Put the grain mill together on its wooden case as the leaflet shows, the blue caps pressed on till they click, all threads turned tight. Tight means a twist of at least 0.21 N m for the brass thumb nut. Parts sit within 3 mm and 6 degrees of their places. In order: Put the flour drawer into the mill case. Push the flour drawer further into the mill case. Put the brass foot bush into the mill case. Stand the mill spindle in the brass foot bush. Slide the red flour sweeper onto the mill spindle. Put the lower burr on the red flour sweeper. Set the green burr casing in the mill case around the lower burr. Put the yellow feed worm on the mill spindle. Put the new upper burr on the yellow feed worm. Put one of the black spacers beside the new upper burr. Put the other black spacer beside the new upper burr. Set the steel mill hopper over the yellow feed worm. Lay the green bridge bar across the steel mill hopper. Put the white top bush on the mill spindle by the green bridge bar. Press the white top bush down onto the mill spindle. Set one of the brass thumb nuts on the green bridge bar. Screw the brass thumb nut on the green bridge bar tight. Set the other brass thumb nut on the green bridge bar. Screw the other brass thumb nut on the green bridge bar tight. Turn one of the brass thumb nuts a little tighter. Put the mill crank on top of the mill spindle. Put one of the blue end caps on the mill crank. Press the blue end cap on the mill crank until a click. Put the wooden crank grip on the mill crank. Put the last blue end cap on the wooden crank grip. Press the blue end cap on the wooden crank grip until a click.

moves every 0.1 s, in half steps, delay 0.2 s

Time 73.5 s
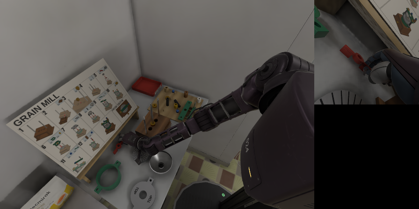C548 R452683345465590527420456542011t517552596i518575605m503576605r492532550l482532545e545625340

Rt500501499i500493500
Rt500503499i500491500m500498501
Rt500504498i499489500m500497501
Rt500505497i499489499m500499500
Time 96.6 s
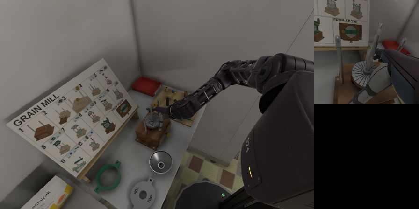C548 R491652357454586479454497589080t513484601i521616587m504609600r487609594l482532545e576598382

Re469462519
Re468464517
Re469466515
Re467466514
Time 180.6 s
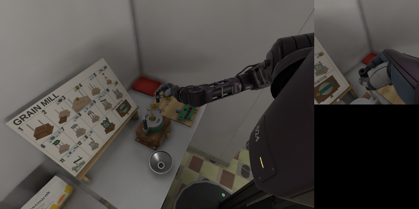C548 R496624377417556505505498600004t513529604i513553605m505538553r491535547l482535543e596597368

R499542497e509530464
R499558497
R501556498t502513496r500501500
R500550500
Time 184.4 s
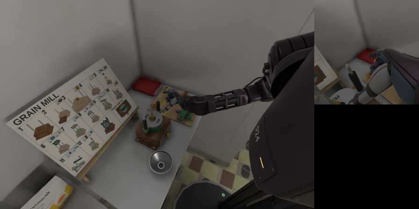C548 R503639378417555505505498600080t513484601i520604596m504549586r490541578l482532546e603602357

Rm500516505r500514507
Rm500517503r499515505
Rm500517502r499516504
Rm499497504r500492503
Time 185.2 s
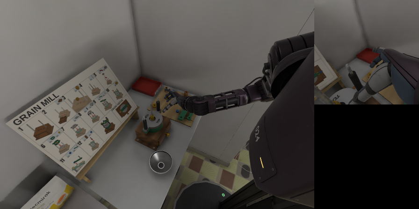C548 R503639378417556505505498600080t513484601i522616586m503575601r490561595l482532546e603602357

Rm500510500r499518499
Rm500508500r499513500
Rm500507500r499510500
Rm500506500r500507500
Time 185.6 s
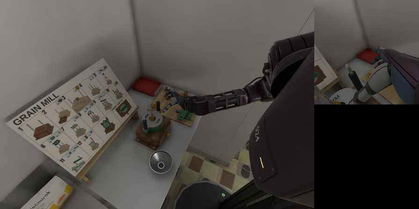C548 R503639378417556505505498600080t513484601i522616586m503592601r489581597l482532546e603602357

Rm500506500r500507500
Rm500506500r500506500
Rm500506499r500506500
Rm500506499r499506499
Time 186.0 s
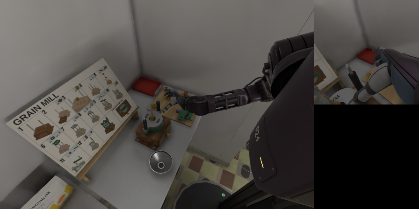C548 R503639378417556505505498600080t513484601i522616586m503601601r488592597l482532546e603602357

R499500493502498501500r499506499
R507502467504490497500r499506498
R513504434508480493500r500506498
R516504399515466490500r500506498e527488492
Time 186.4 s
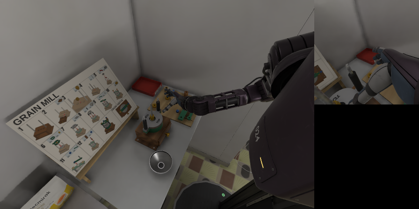C548 R503639378417555505505497600080t513484601i522616586m503609600r488601597l482532546e604602357

R516506376518452487500e526486498
R508508365518444485500e512488507
R498512367517442482500e493496512
R484520368515442476500e468508517
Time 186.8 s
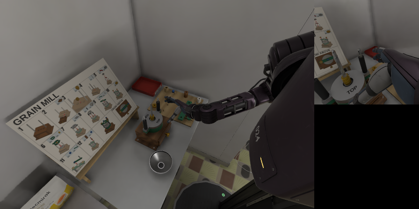C548 R507640360421560493483489598080t513484601i522616586m503609600r487608594l482532546e608600355

R473530375514444471500e445518518
R465542385513446468500e427526517
R463552397514446467500e414528515
R464562416517448468500e412526511
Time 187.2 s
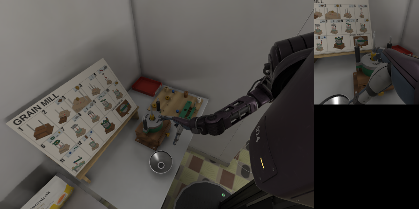C548 R506644337434571475451485586080t513483601i522616586m503609600r487609594l482532546e603602357

R466568433520450472500e414522507
R474566456515464481500e436516501
R484558475508476489500
R494536490
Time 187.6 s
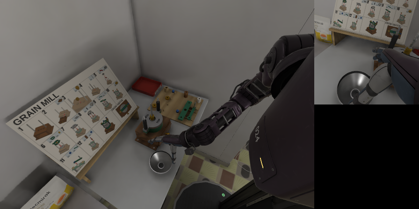C548 R500656316465587465419491558080t513483601i522616586m503609600r487609594l482532546e587608358

R499514497501496498500
hold
hold
hold
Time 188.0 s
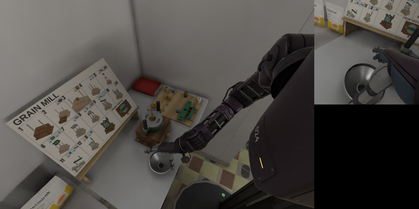C548 R498665313473590465413493549080t513483601i522616586m503609600r487609594l482532546e582609357

hold
R496510498
R497520496
R497524496
R499520497
R498512499
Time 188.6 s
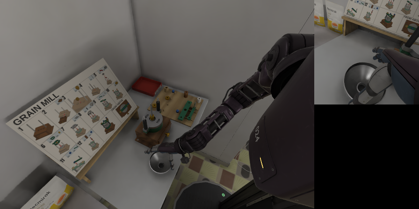C548 R498666313473590465413493549080t513483601i522616586m503609600r487609594l482532546e582610356

R500506500501500498500
hold
hold
hold
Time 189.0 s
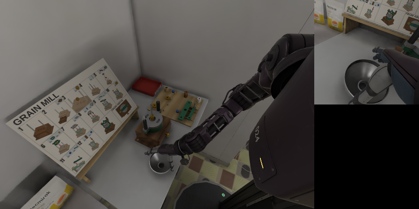C548 R498669313473590465413493549080t513483601i522616586m503609600r487609594l482532546e582611355

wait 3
Rt500505502m500488505r501490506
Rt499514503m500485506r502486507
Rt498518504
Rt496519503m500489503r501491503
Rt497517502m500486504r501488504
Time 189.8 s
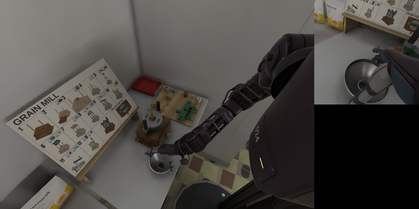C548 R498669313473590466413493549080t513487602i522616586m503601604r488600599l482532546e582610355

Rt503515502m500485504r501485505
Rt506514502
Rt504516503m501488503r501489504
Rt495518503m501490502r502492502
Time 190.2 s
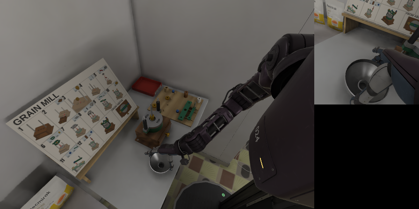C548 R498669313473590466413493549080t513489602i522616586m503599605r489596600l482532546e582610355

hold
hold
hold
R498480499
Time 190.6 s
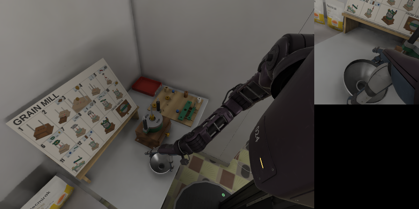C548 R498669313474590466413493549080t516488601i522616586m503597605r489594601l482532546e582611355

R496456503500498500500
R492422514500490500500
R487398527500480500500e477446579
R482382540501472503500e467420601
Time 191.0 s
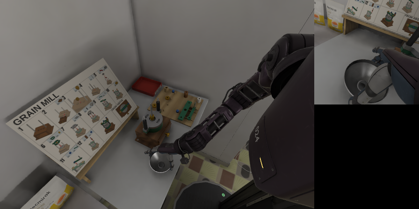C548 R498667313474590465413493549080t514488602i522616586m503598605r489595600l482532546e582610357

R478374552501470503500
R479372559500468500500
R478372565500468500500
R479376571500472500500
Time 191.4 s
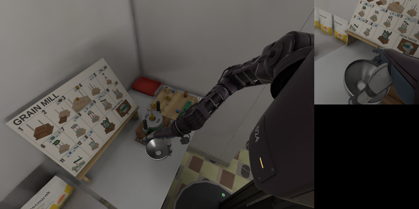C548 R495644321478590462406492534080t514489602i522616586m503598605r489596600l482532546e576596374

R482380579500476500500
R485390585501480498500
R488398596501480498500
R492424605499478497500
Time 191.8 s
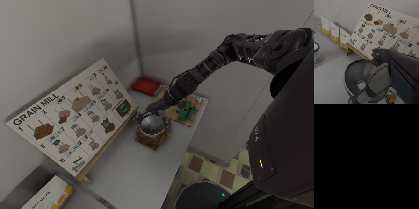C548 R491620335487590459401492515080t515489602i522616586m502599605r489596600l482532546e574572389

R493448608498476499500
R496490582497480501500
R498524545497486501500
R499530513
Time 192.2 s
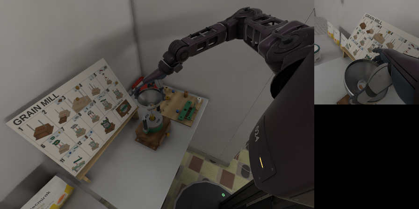C548 R490605353493591458400494503080t515490602i522616586m502599604r489596600l482532546e578555393

hold
R502500496502500501500
R502498496
hold
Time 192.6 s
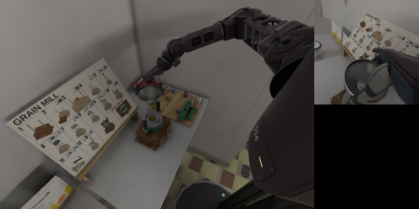C548 R489608362496590456400493495080t515490602i522616586m502599604r489596600l482532546e578556393

R500504496499500502500
R500510496498500504500
R499516497500500504500
R499524497
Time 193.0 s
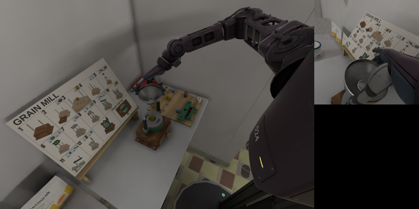C548 R490608362496590457400493495080t515490602i522616586m502599604r489596600l482532546e578555393

R500536496
R499550497
R499562497500500500500
R499566497
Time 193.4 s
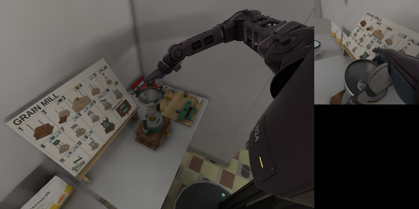C548 R489613361494590456401491495080t515490602i522616586m502599604r489596600l482532546e578557393

R499560497
R501546498
R500530496
hold
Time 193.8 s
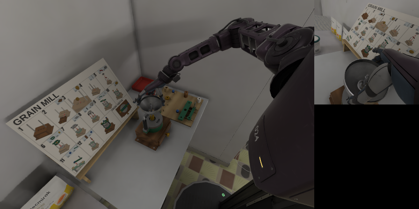C548 R489625362494590456401491495080t515490602i522616586m502599604r489596600l482532546e576564391

R499502497
hold
hold
R499504497
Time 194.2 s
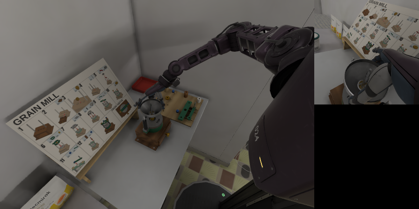C548 R489630361494590456401491495080t515490602i522616586m502599604r489596600l482532546e575566391

R501512498
R501518498
R501520498500500500500
R498520499497500496500
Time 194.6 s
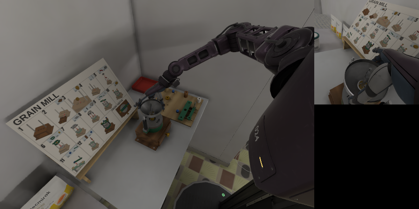C548 R489630361494590456401491495080t515490602i522616586m502599604r489596600l482532546e575567391

R495518502495500493500
R494516503494500490500
R495514502494500490500
R496510498497500494500
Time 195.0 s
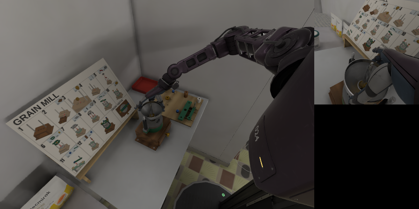C548 R489635362496589454400493495080t515490602i522616586m502599604r489596600l482532546e573570390

R499508497
R501506498
R501504498
R499502497
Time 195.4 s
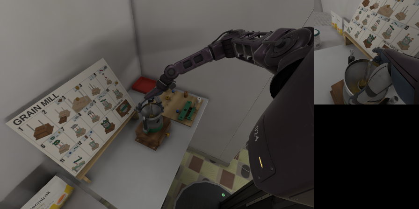C548 R488638362500588452400497495080t515490602i522616586m502599604r489596600l482532546e571572389

R499502497
R498502499
hold
R496500500
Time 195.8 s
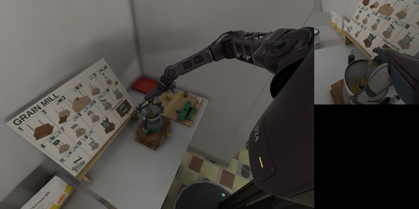C548 R488638362500588452400497495080t515490602i522616586m502599604r489596600l482532546e571572389

hold
R496500500
hold
R503500495503500504500
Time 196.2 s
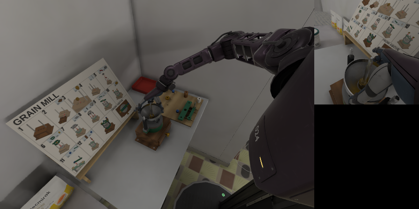C548 R488639363500588452400497495080t515490602i522616586m502599604r489596600l482532546e571573388

R506502489505500507500
R508508490508500511500
R508510493506500510500
R507506495503500506500
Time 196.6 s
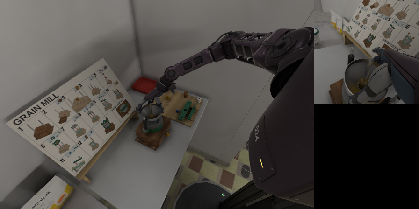C548 R488639362498588453400495495080t515490602i522616586m502599604r489596600l482532546e571573389

R505502496501500503500
hold
hold
Rt497501501m500508497r499507497
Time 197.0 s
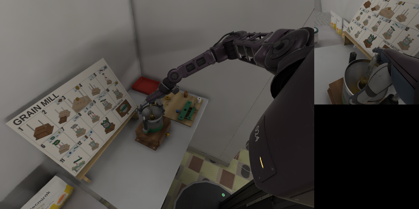C548 R489640362494589456401490495080t515490602i522616586m503599604r489596600l482532546e573573388

Rt497487495m500513494r498514493
Rm500514493r498513492
Rt498488495m500511494r498512492
Rt500496498m501501500r500503498
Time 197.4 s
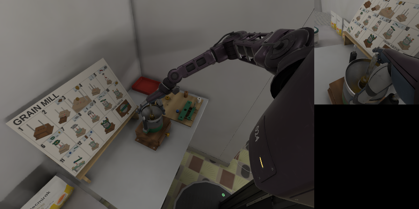C548 R490641362494589456401490494080t513484601i522616586m502608601r488606595l482532546e573573388

Rt501502501m501496502r500498501
Rt501503502r501495503
hold
Rt500504502m500499501
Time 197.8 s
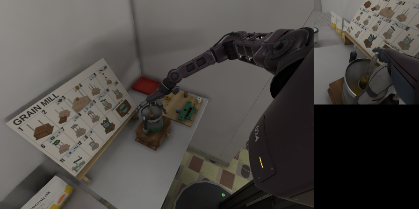C548 R489641362494589456401490495080t513479599i522616586m503611599r487610592l482532546e573573388

hold
hold
R502488505
R506474515
R509460521
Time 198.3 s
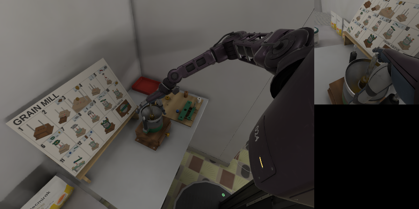C548 R489641362494589456401490494080t513484601i522616586m503610600r488608593l482532546e573573388

R512456525
R511456526
R509462521
R505476512
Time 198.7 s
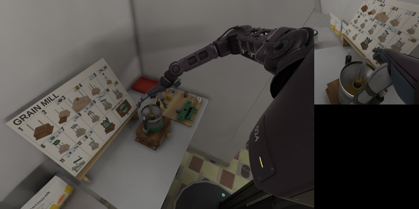C548 R491633366494589456401490495080t513484601i522616586m503610600r488608593l482532546e576569390

R501490503
hold
hold
hold
Ri500499501
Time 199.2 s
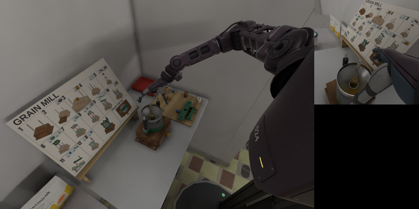C548 R492629369494589456401490494080t513484601i522616586m503610600r488608593l482532546e578565391

Rt500501501i500493507m500497501r500492504
Rt500503501i499484513m501490503r501466508
Rt500505502i499481514m502484505r503433489l500500502
Ri499480512m502484504r504436461l500500503
Rr503462458l500501503
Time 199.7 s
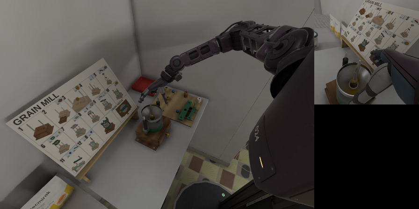C548 R492629369494589456401490494080t513486602i521606595m504603602r488586601l482532546e578565391

Rl500501502
hold
hold
R511504522504506497500t500512501i500484501m500488499r500500497
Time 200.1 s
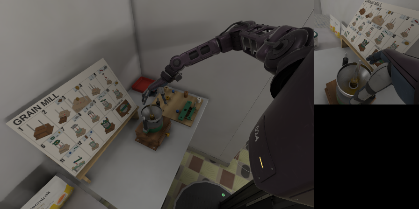C548 R492629369494589456401490494080t513489603i520590604m505590605r492534560l482533549e578565391

R526510548507514495500
R543518571515526490500t500513501i500487501m500489500
R554528575522536485500t500511500i500489500m500487500
R562538566526534482500t500513500i500495500m500487500
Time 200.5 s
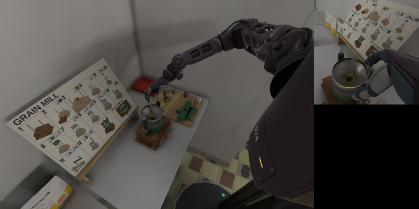C548 R495631375493591459400493500065t513500604i520575605m505579605r492534556l482533550e579563391

R563542551527528485500i500496500m500489500
R567554539525524484500t500504500i500496500m500495500
R574568531523522483500t500499500i500499500m500500501
R580582525520520484500t500512498i499493499m500494499r500500498l500500499
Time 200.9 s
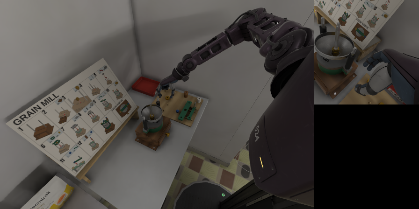C548 R508639389496597476402501521042t513512605i520568606m505566605r492533556l482533550e584556392

R584590521519522486500t500503500i500497500m500498500r500500499l500500501
R582594517517522486500t501517497i499490499m500491498r500500498l500500499
R575594516516522488500t500496500i500501500m500502500r500500501l500500501
R564588512512520491500i500503500
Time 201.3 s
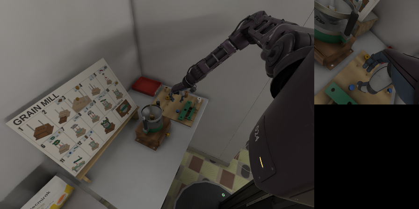C548 R524655395504599489407508536031t513518604i520563605m505562605r492533555l482533550e587558391

R544570508508514493500t499491501m500505501
R521548503
R504524500503502499500
hold
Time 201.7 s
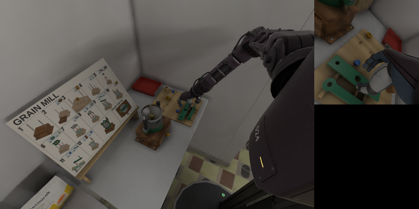C548 R535671397509599495412510547036t513515604i520564605m505564605r492533556l482533550e591570387

hold
R499498497
hold
R499506497
R496514495
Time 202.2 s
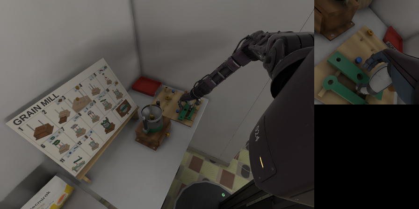C548 R536673397509599495412510547037t512514604i520564605m505564605r492533556l482533550e591573386

R496520495
R496518498
hold
hold
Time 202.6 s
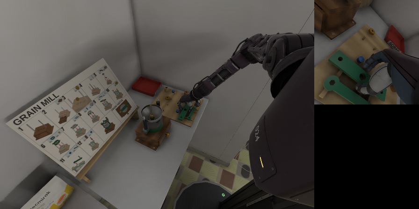C548 R535676397509599495412510547037t512514604i520564605m505564605r492533556l482533550e591575385

R501500498
hold
hold
Rt500505500i500495500m500495500
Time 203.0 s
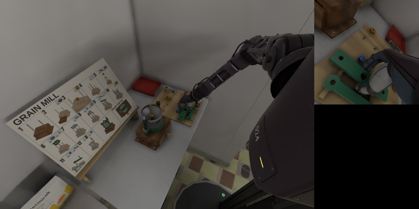C548 R535677397509599495412510547037t512514604i520564605m505564605r492533556l482533550e591577384

hold
Rt500505500i500495500m500495500
Rt500504500i500495500m500495500
Rt500499500i500495500m500497500
Rt500502500i500499500m500499500
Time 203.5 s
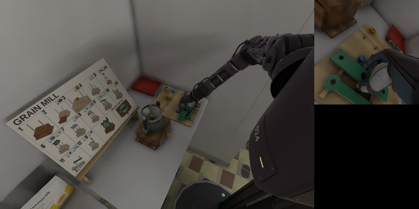C548 R535677397509599495412510547029t513518604i520560605m505560605r492533556l482533550e591577384

Rt501510498i499497499m500497498r500500498l500500498
Rt502518495i499495498m500494497
R498492499t502519495i499493498m499493497r500500497l501500498
R496476498i499491498m499491497l501500498
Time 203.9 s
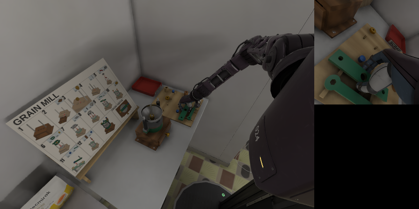C548 R535677397509599495412510547027t512518604i520558605m505558605r492533556l482533550e591577384

R492452498i499490498r500500498
R482426492501498498500t501516496r500500498l500500498
R468402487501496498500r500500498l500500498
R455390482
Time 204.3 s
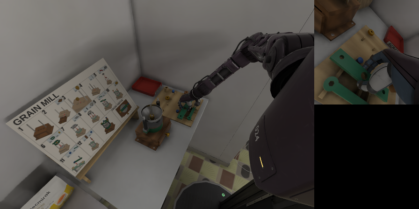C548 R535673397509600495413510547025t513520604i519558605m505558605r492533553l483533547e591573386

R447382480498496499500t501517495r500500498l500500498
R446380477496494500500
R445378472495494502500
R445382467490498501500r500501498l500501499
